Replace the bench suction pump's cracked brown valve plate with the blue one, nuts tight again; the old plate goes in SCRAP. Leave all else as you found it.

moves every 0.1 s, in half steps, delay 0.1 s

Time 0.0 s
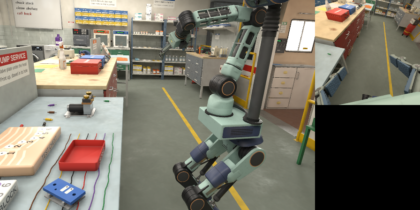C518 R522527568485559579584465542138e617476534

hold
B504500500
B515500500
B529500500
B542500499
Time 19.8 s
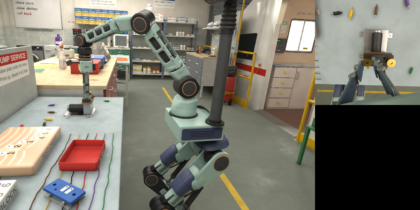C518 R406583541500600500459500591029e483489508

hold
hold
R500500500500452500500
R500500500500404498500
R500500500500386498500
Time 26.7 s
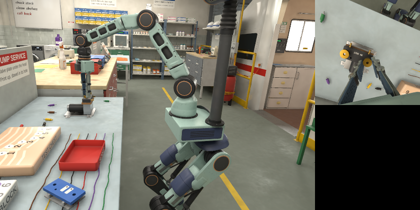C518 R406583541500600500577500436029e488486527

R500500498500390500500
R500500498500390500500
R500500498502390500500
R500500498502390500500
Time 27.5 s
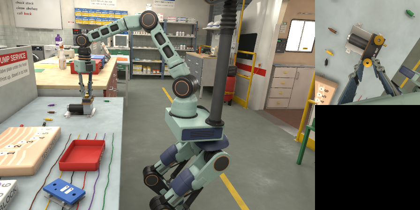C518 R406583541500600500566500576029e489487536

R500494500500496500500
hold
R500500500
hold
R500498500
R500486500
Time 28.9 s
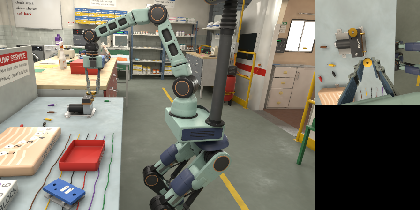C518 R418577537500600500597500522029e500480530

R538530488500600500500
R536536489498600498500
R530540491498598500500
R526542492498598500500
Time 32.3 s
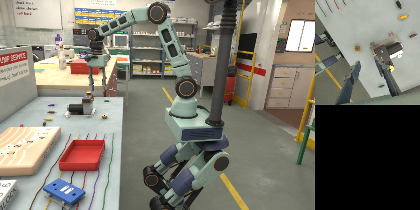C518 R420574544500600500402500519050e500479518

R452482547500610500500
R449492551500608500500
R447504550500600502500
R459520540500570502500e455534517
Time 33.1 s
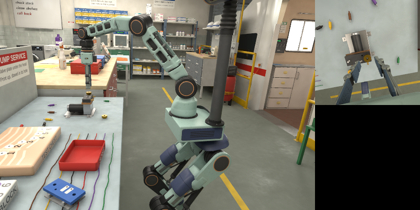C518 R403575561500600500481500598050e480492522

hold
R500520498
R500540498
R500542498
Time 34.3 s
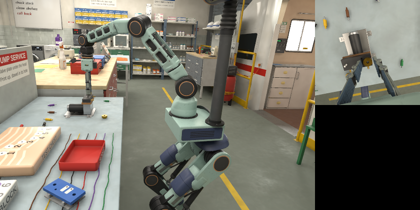C518 R403583560500600500481500598040e478493521

hold
hold
hold
hold
R500500498500452500500
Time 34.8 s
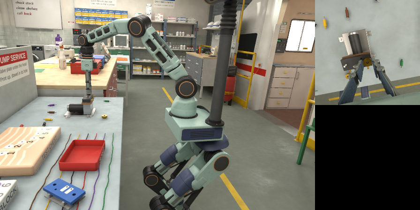C518 R403584560500600501481499598029e478493521

R500500500500404498500
R500500500500386498500
R500500498500384498500
R500500498500384498500
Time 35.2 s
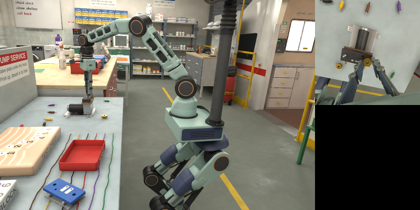C518 R403583560500600501440500580029e480492524

R500500498500384498500
R500500498500384498500
R502500498498384498500
R502500498498386498500
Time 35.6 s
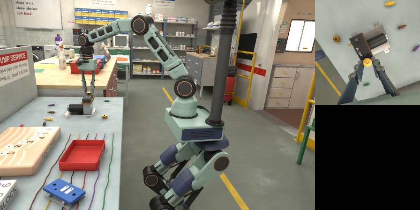C518 R403583561499600501400499493029e482491529

R502500498500386498500
R502500498500384498500
R502500498503386496500
R502500498503386496500
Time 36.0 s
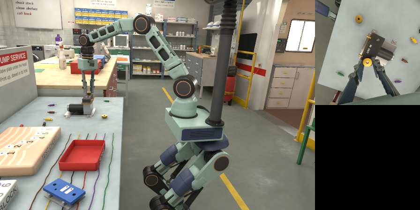C518 R403583560499600500441499419029e483491534

R502500498502386498500
R502500498500384498500
R502500498502386498500e507504530
R502500498502386498500
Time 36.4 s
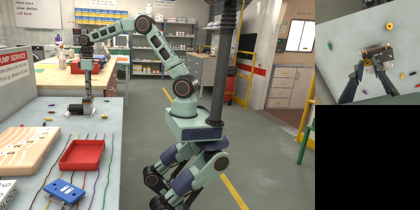C518 R403583560500600500514500401029e485491539

R502500498500384500500
R502500500500384500500
R502500500502386500500
R502500500502386500500
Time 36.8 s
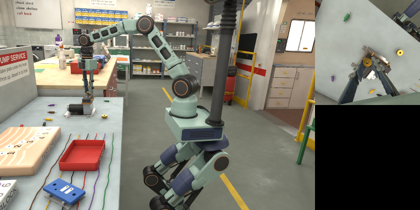C518 R403583560500600500590500456029e486492545

R502500500502384500500
R502500500502384500500
R502500500500392500511
R502500500500434500500
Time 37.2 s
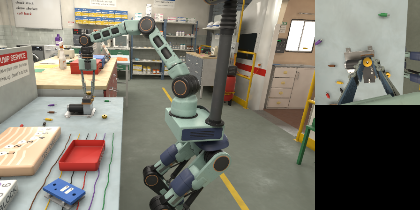C518 R403583560500600500595500530029e488494549

R500500500500478500500
hold
R500500500500510500500
R500500502500550500500
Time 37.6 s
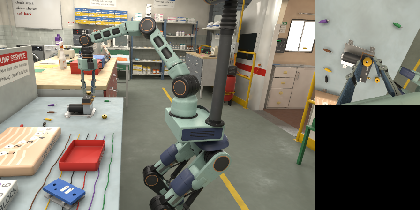C518 R403583560500600500575500566040e488494551

R500500500500592500500
R498500500500610500500
R500500500498612500500
R500500500498614500500
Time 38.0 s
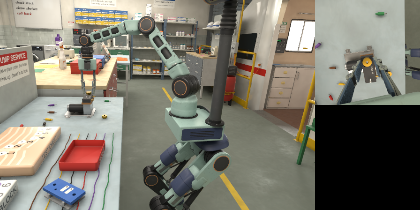C518 R403583560500600500599500514040e487493547

R500500500500616500500
R500500500500614502500
R500500500500614502500
R500500500498614500500e494498485
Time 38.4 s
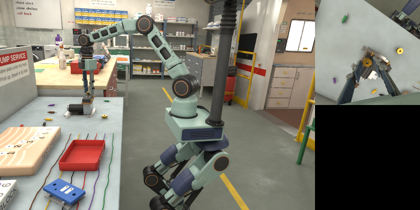C518 R403583560500600500574500433040e486492542

R498500500498614500500
R500500500498614500500
R500498498500614500500
R500498500500614500500
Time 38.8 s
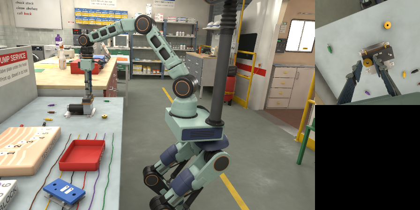C518 R403583560500600499496499400040e484491538

R500500500500616502500
R500500500500614502500
R500500500498614500500
R500500502498614500500
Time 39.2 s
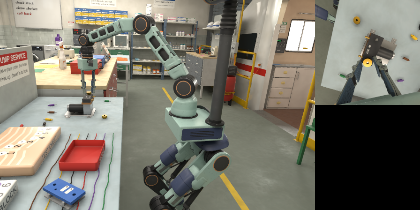C518 R403583560500600500421500439040e483491532

R500500502500614502500
R502500500500616502500
R502500500500614500500
R500500500498614500500
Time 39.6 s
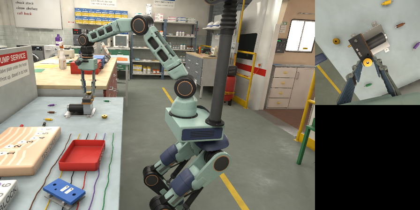C518 R403583560499600500402500521040e481491527

R498500498500614502500e494502485
R500502500500614502500
R502500500500608500484
R500500500498566500500
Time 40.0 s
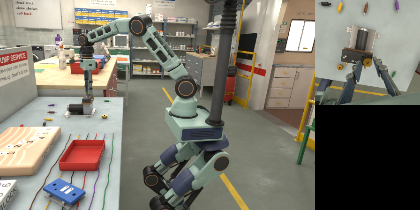C518 R403583560500600500453500588040e479492523

R498500500500524500500
hold
hold
hold
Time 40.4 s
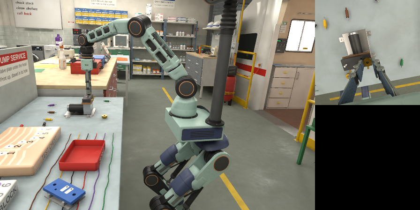C518 R403583560500600500482500598029e478493522

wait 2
R500500500500450500500
R500500500500402500500
R500500500500386500500
R500500500500386500500
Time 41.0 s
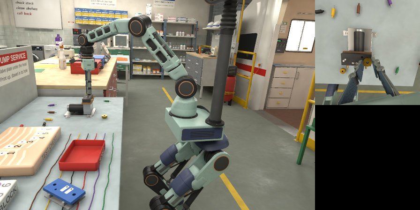C518 R403583560500600500447500585028e479492524

R500500498502386498500
R500500498502386498500
R500500498500386498500
R500500498498386498500
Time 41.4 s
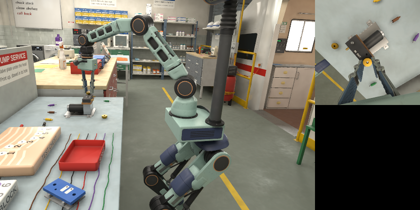C518 R403583560500600501401500514029e481491528

R500500498500386498500
R502500498500384498500
R502500498500384498500
R502500498500386498500
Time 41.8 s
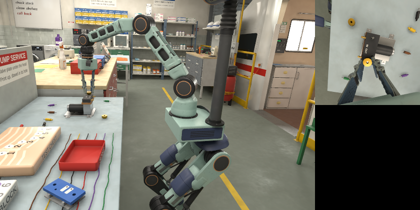C518 R403583560499600500425500434029e483491533

R502500498500386498500
R502500498502384498500
R502500498502384498500
R502500498502384498500
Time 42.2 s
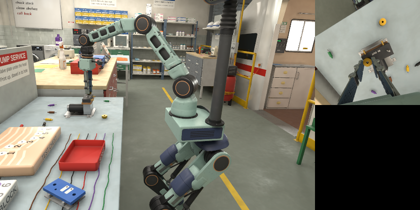C518 R403583560500600500491500400029e484491537

R502500500500386498500e507506530
R502500500500388498500
R502500500500386498500
R502500500500384500500
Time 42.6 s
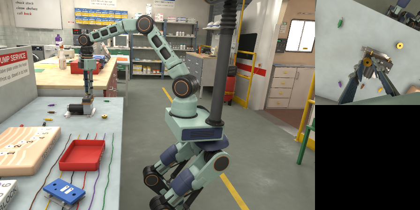C518 R403583560500600500578500437028e486492543

R502502500500386500500
R502502500502388500500
R502502500502384500500
R500502500500392498511
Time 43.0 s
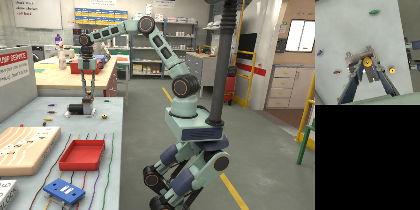C518 R403583560500600500598500520028e487493548

R500502500500434498500
hold
hold
R500500500500508500500
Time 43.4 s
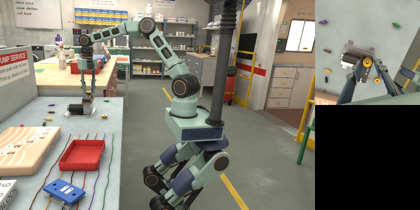C518 R403583560500600500575500566040e488494551

R500500500500548500500
R500498498498592500500
R500498500498612502500
R500500500500614500500
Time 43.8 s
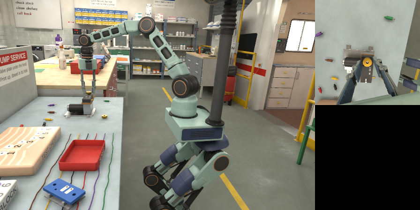C518 R403583560500600500589500545040e487494549

R500500500500616500500e495496481
R498500500500614500500
R500500502498614500500
R500500500498614500500
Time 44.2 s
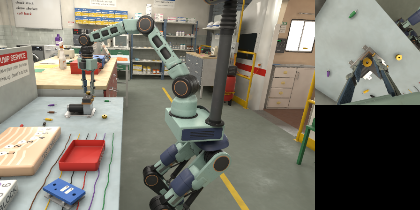C518 R403583560500600500587500450040e486492544

R500500500500614500500
R500500500500614500500
R500500500500614500500
R500500500500614502500
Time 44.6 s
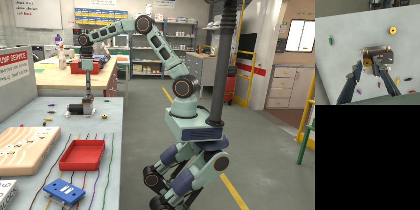C518 R403583560500600500518500402040e484492539

R500500500500614502500
R500500500498614500500
R500500500498614500500
R500500500500614500500
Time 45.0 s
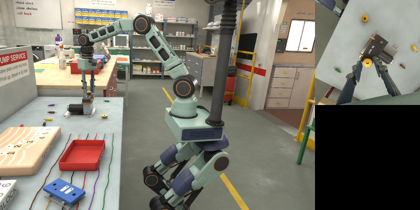C518 R403583560500600500445500417040e483491534

R500498500500616502500
R500500500500616502500
R502500500500614500500
R500500500498614500500e494502485
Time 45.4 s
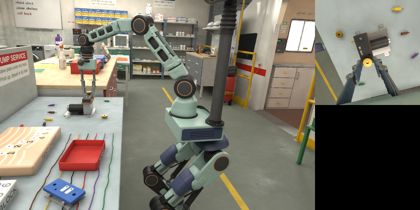C518 R403583560500600500400500499040e481491528

R500500500498614502500
R502500500500614502500
R500502498500614500500
R500500500500606500484
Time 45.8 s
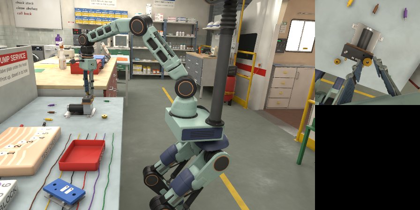C518 R403583560500600500435500576040e480492524

R500500502500566500500
R500498500500524500500
hold
hold
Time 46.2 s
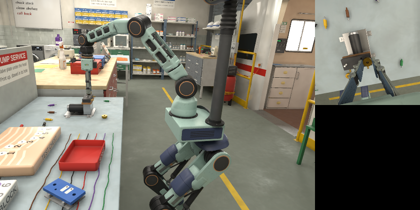C518 R403583560500600500481500598029e478493521

hold
R500500500500452500500
R500500500500402500500
R500500500500386500500
R500500500500386498500
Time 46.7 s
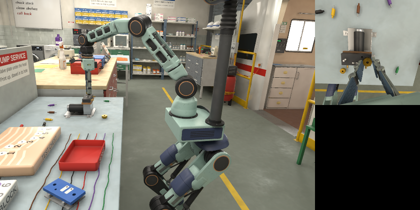C518 R403583560500600500457500590029e479492523

R500500498502384498500
R500500498500386500500
R500500498500386500500
R500500498500386498500
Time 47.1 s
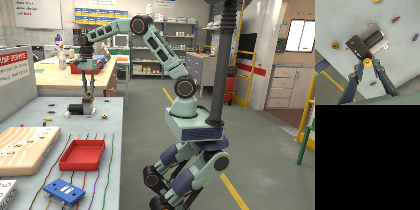C518 R403583561500600501403500525029e481491528

R500500498500386498500
R502500498500386498500
R502500498500384498500
R502500498500386498500e507502530
